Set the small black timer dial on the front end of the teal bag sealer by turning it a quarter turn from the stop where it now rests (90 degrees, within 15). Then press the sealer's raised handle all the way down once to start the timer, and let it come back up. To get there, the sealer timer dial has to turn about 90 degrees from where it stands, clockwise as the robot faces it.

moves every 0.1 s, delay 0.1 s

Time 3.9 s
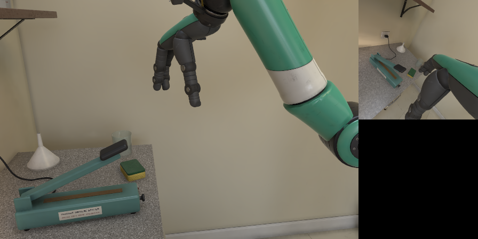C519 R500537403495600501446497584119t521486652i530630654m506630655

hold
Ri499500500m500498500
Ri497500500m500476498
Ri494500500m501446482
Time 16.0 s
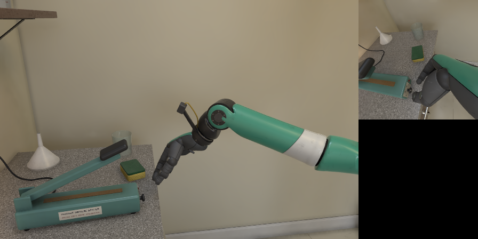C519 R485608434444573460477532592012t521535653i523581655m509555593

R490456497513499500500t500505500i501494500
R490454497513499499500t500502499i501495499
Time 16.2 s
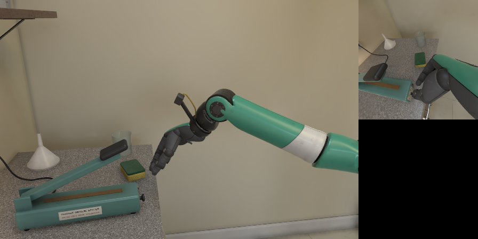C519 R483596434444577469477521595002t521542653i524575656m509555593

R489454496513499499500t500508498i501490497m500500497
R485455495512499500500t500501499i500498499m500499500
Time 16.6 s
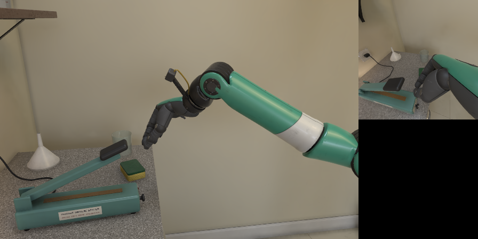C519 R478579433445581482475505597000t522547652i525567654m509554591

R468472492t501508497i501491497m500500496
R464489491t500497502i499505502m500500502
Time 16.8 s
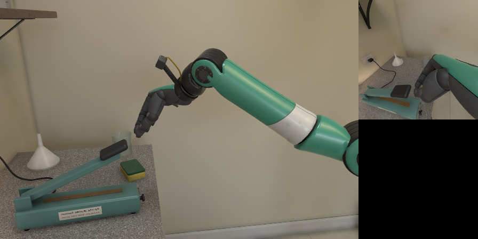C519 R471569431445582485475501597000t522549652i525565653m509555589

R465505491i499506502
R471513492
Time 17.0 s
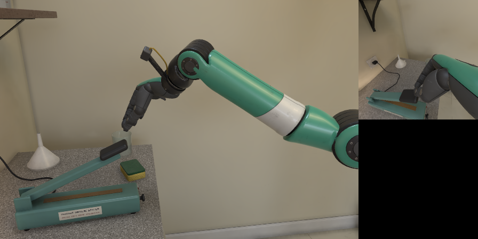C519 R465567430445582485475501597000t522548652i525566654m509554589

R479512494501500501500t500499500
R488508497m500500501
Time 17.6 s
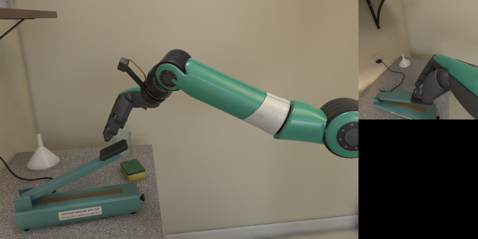C519 R455572427445582486475500597000t522546653i524571655m509554593

R504509501
R508519502
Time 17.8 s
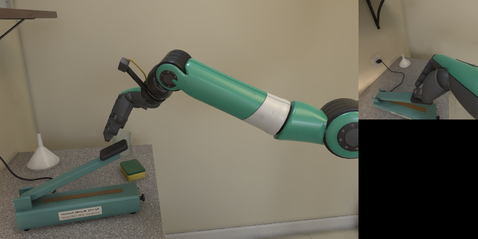C519 R455572427444582486475500597000t522545653i524571655m509554593

R512526502
R513530502
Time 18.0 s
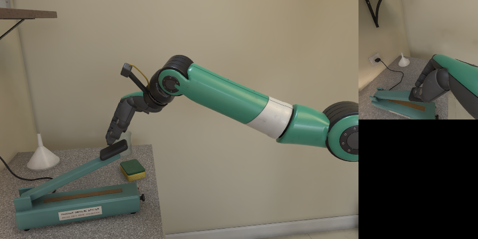C519 R457576427445582486475500597000t522545653i524571655m509554593

R513535503
R512539503t496499501
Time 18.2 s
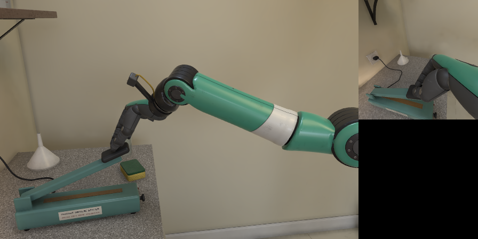C519 R459582428444582486475500597000t524546653i524571655m509554593

R511540503
R509541502t495498500
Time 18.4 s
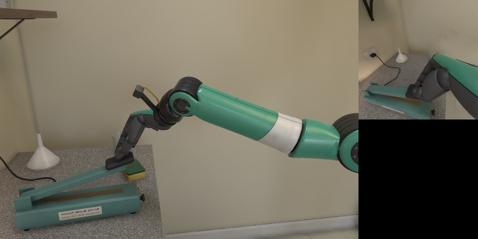C519 R462589429444581486475500597000t524547653i524571655m509554593

R507540501t494498500
R506537501500501499500
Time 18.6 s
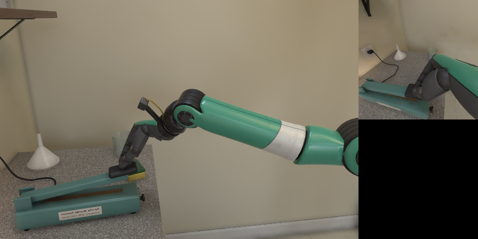C519 R464598429444581486475500597000t525546653i524571655m509554593

R504532500t493498500
R503527500t492497500
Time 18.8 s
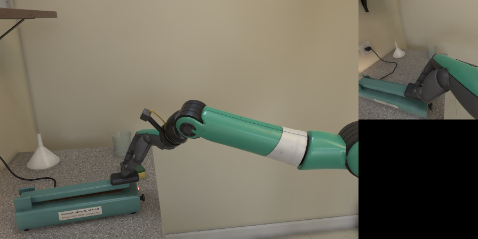C519 R464602429443581486475500597000t525546653i524570655m509554593

R503526500t491497500
Rt490498500i499502500
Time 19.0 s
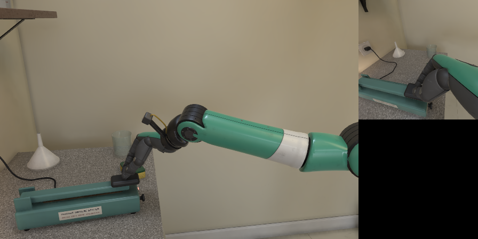C519 R465602430442580486475499597000t525546653i525570655m509554593

Rt489498500
Rt488498500i499503500
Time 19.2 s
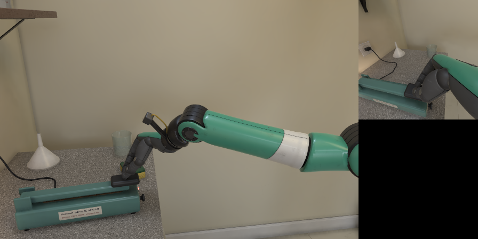C519 R465603430442580485475500597000t525545653i525570655m509554593

R502524499
R501514499t487498499
R500502499t490499499
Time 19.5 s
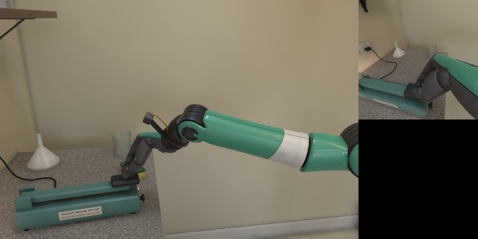C519 R465603430442580485475500597000t525546653i524570654m509554593

R498486498t495503499i500498499m500500498
R495472498t498507498i501493498m500499496
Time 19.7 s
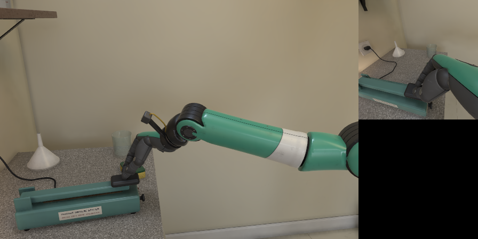C519 R464600429443581485476500597000t524546653i524571655m509554593

R492469498t498510497i502490497
R489467498t498510497i502491497m500500496
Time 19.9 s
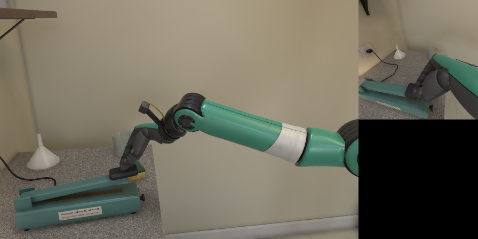C519 R463594429443581485476500597000t525548652i525569654m509554591

R487467498i501494498m500500496
R486466498t496506498i500496499
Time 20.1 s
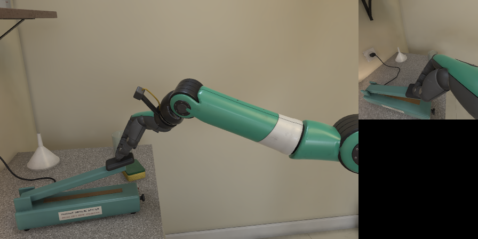C519 R461586428443581486476500597000t526549652i525566653m509554589

R492465498500500500500t495490502i498511503m500499500
R501465499500500502500t496459505i497538505m500500504
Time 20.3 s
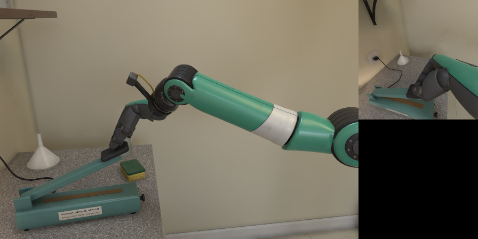C519 R458578427444581486476500597000t525550652i525566653m509554586

R515467501500500504500t498445502i496556501m500501506
R528475504499500505500t501454498i499542498m500500503
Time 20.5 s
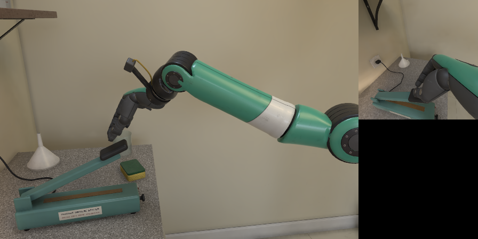C519 R458570427443581486476500597009t522537655i523580657m509553588

R534479505498499506500t500471494i500527494m500501503
R533481505498499505500
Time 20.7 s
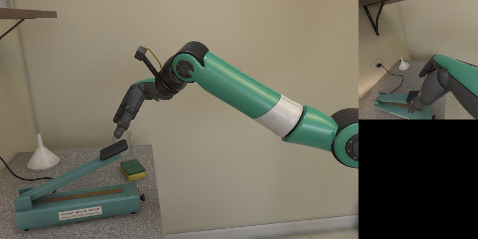C519 R464564428439578485476500597065t521500655i521617656m509554591

R527484504499500504500
R521487503499500504500
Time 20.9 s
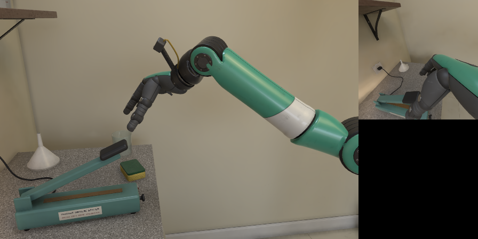C519 R471560429436575484475500597079t522489652i522622655m509554592

R512493502
hold
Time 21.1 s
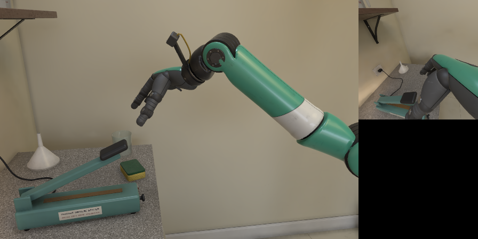C519 R476557430434573484476500597082t521486651i522624655m509555593

hold
hold
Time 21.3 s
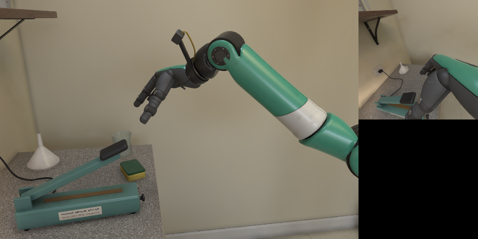C519 R477556430434573483476500597082t521486651i522624655m509555593

hold
hold
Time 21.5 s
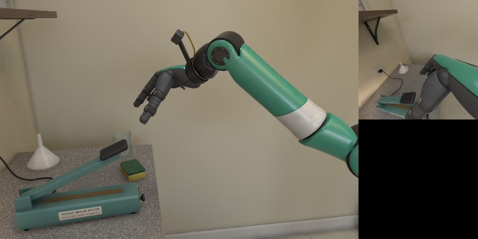C519 R477556430434573483475500597082t521486651i522624655m509555593

hold
hold
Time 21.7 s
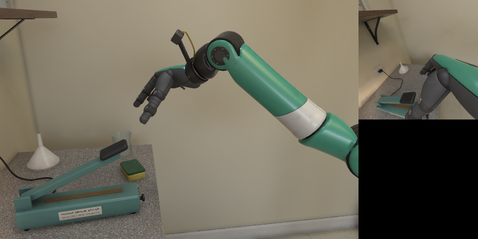C519 R477556430434573483475500597082t521486651i522624655m509555593

hold
hold
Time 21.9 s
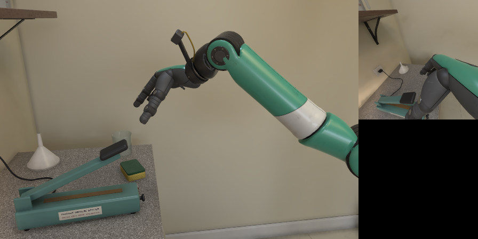C519 R477556430434573483475500597082t521486651i522624655m509555593

done
